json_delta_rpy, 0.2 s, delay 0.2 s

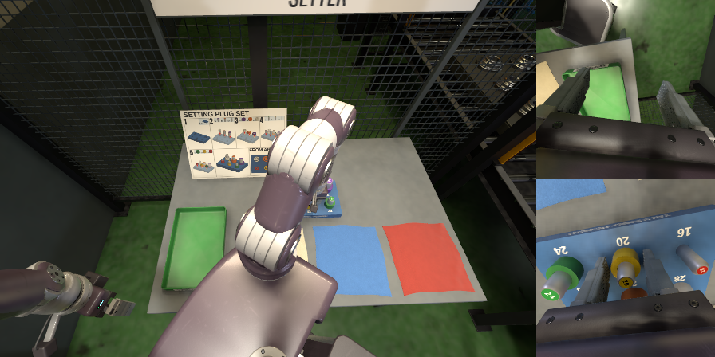R 71 -512 48, 0 0 -100, 82 57 0, 48. L 331 96 262, 1 0 -100, 96 26 1, 94. Base. Head -57 57. Camera -22 -61 902, 29 -45 -84, -84 -54 0

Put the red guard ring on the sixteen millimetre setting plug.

{"right": {"position": {"x": 0.1, "y": 1.1, "z": 22.0}}}
